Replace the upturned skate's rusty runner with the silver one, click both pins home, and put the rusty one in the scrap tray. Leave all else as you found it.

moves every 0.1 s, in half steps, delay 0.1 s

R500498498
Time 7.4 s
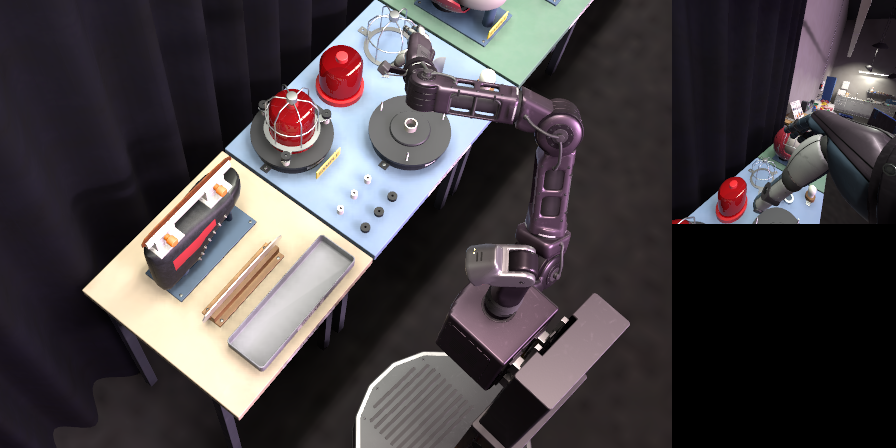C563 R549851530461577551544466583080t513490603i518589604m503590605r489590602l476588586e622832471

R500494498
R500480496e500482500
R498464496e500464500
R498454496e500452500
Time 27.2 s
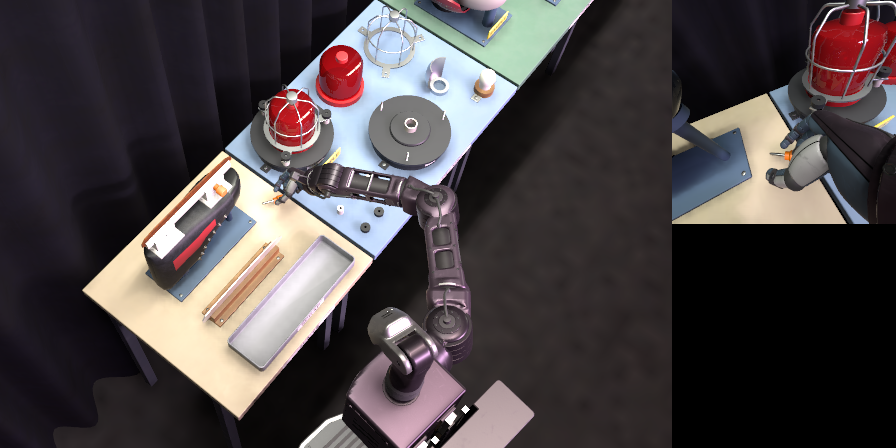C563 R486958501439572469486529595019t513517604i512562605m505536562r491533555l482533549e575902463

R494448461467526507500
R495448459468526506500l500499501
R495448459468526506500
R493450460468526506500e505474503
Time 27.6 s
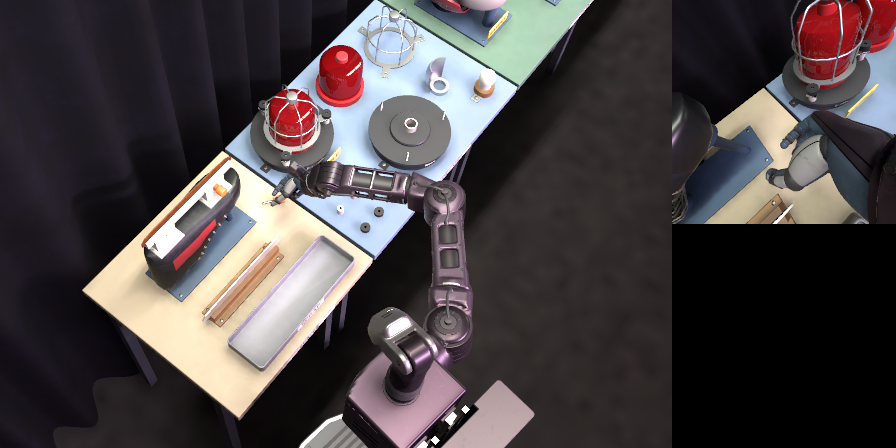C563 R484947493428561466503552586019t513517604i512562605m505536562r491533555l482533550e578898464

R487450461468526506500
R482448462468526506500
R473448464468526506500
R463448465468526506500
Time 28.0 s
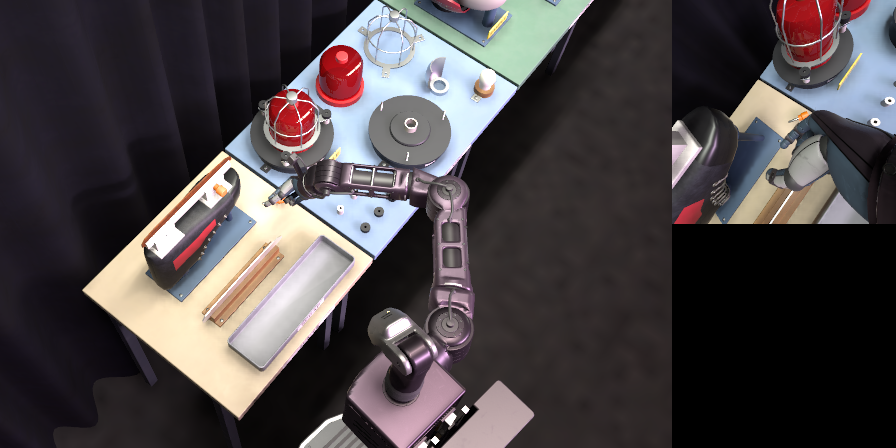C563 R482936486420550467515569570019t513517604i512562605m505536562r491533555l482532550e578894464

R454450464468526506500
R446448465468526506500
R442450468468524506500
R449456472473520504500
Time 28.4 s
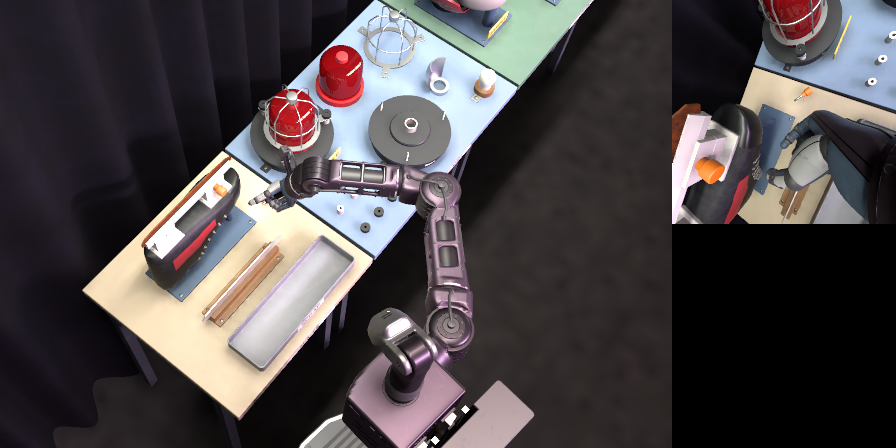C563 R473926479413540473523584549019t513517604i512562605m505536562r491533555l482532550e572890464

R459466479481516504500
R478480486489510502500
R493492493
hold
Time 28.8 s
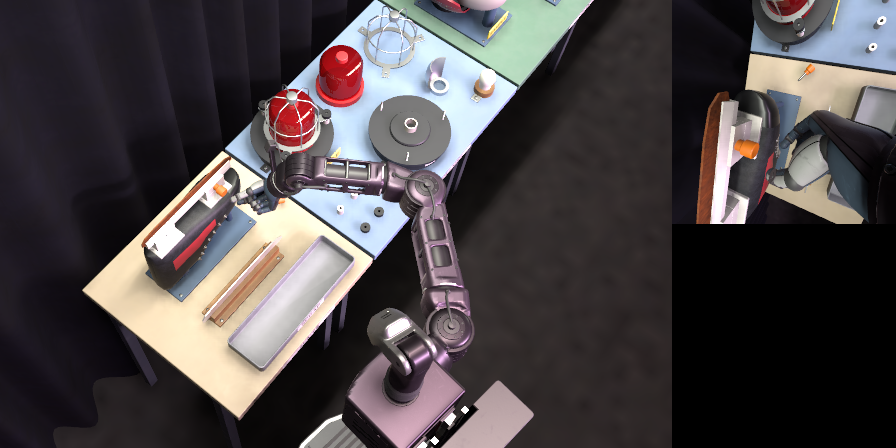C563 R465919475409534477526591534019t513517604i512562605m505536562r491533555l482532550e564888464

hold
hold
hold
hold
R486500507
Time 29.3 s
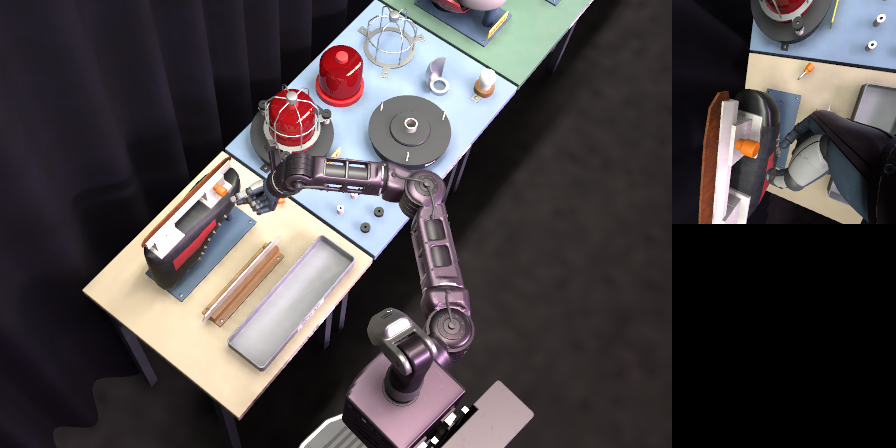C563 R465919475409534478526591533019t513517604i512562605m505536562r491533555l482532550e564888464

R474500519503500499500
R467500522
R468498520
R471498519
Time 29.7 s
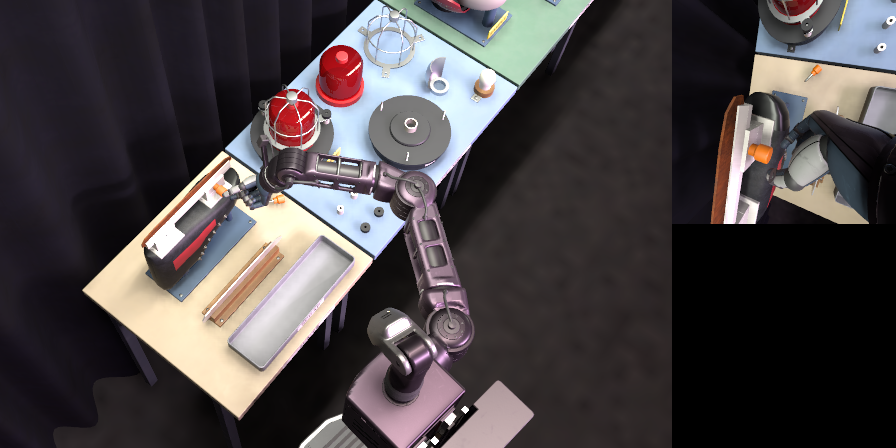C563 R460919479409535478526590534019t513517604i512562605m505536562r491533555l482532550e559888463

R475498517
R485498509
hold
hold
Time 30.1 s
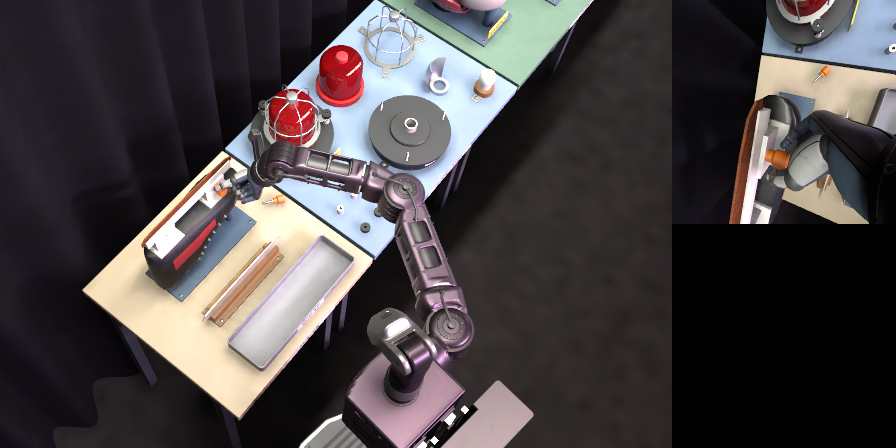C563 R456919482409535478526590534019t513517604i512562605m505536562r491533555l482532550e553889462

hold
hold
Rt500505500i500495500
hold
Ri500495500
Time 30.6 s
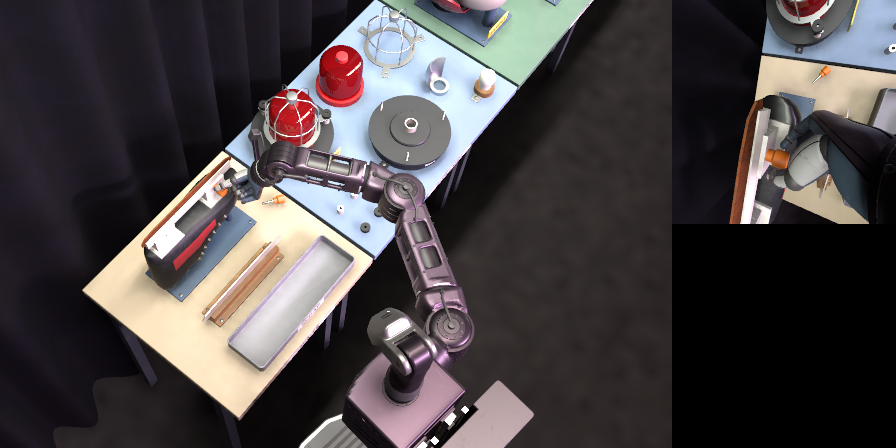C563 R456919482409535478526590534017t513518604i512561605m505536562r491533555l482532550e553889462

Rt500504500i500495500
Rt500504500i500495500
Rt500501500i501495500
Rt500505499i501494499
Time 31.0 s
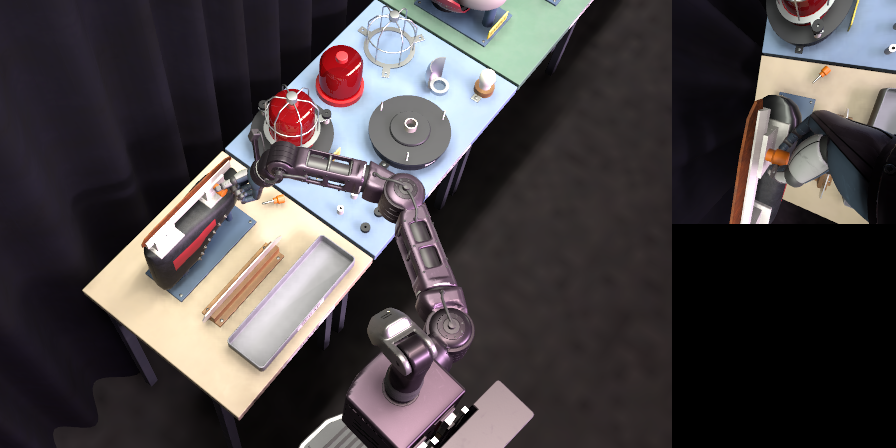C563 R456919482409535478526590534010t513523605i512555606m505536562r491533555l482532550e553889462

Rt502517495i503483494m500500498r500501498l500501498
Rt503528488i505473487m500500497r500500497l501500498
Rt504531486i506471485l501500498
Rt504531486i506470485m500500497r500500498l501500498
Rr500500498
R506498494m500500497r500500498l500500498
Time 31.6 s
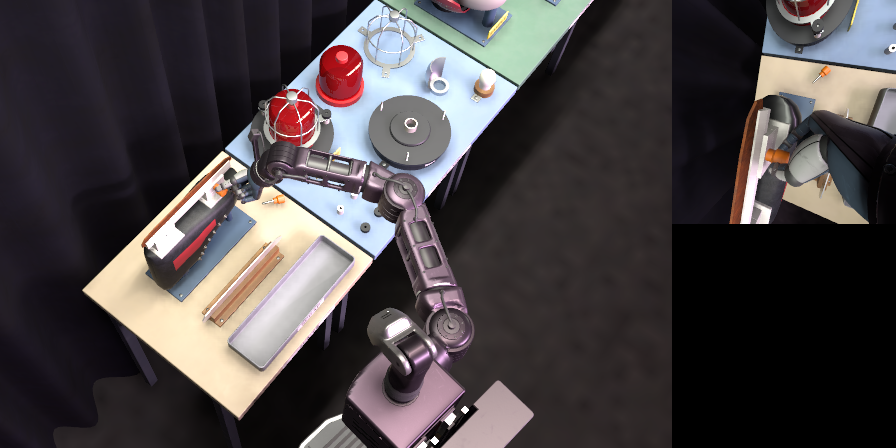C563 R456919482409535478526590534007t513525604i513553605m506536559r492533552l482533548e553889462

R516498486i506470484r500500498l500500498
R528500475
R540498467m500500498r500501498l500501498
R555504462504496500500
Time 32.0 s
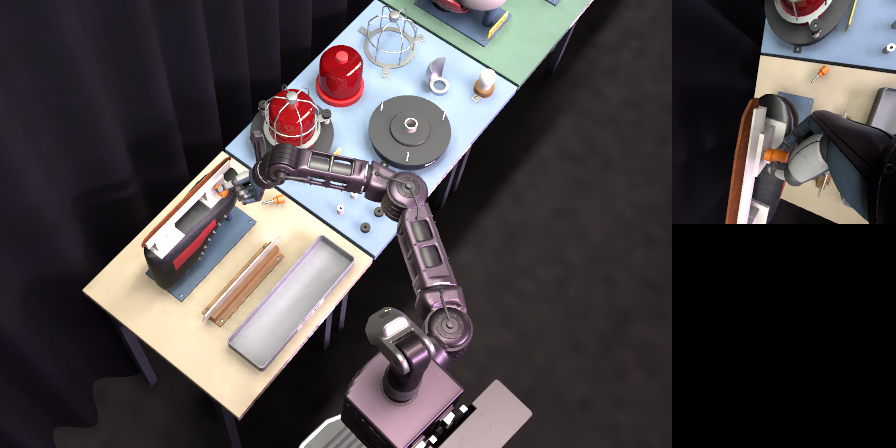C563 R457919481409534478526590534007t515525604i514552605m506537556r492533550l482533545e556888463

R568514465513490499500
R566530476519482496500m500501498r500501499l500501499
R557538489526476493500
R544542502530474493500
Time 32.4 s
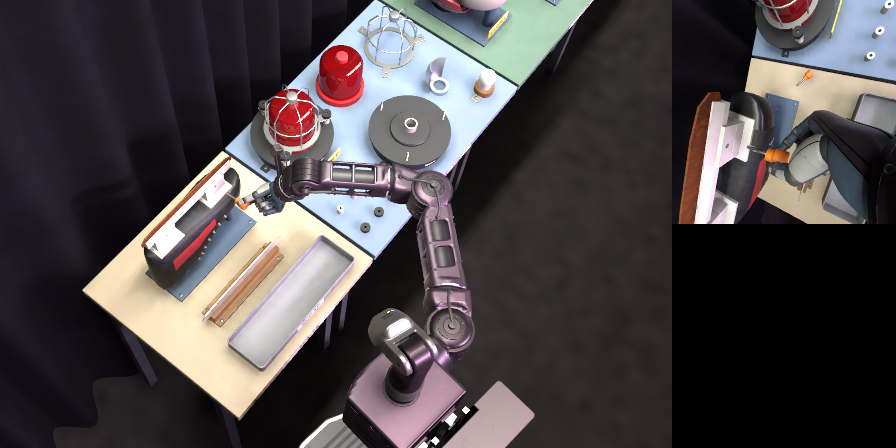C563 R470922474410537475524587542007t514525604i513553605m506537554r492534548l482534544e569890464

R535544513532474494500
R529546518532472494500r500501499e524510499
R524544522530474493500e517504499
R524544522530474493500e517506499
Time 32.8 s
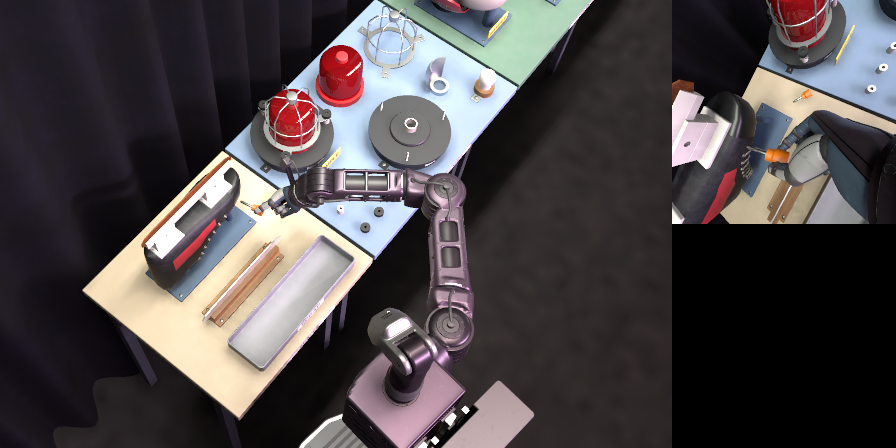C563 R478931476417546469518575564007t514525604i513553605m506538553r492535548l482535543e576892464

R522544521532474494500e516516498
R524544522533474493500e518516497
R522544521532474494500
R523546520532474494500
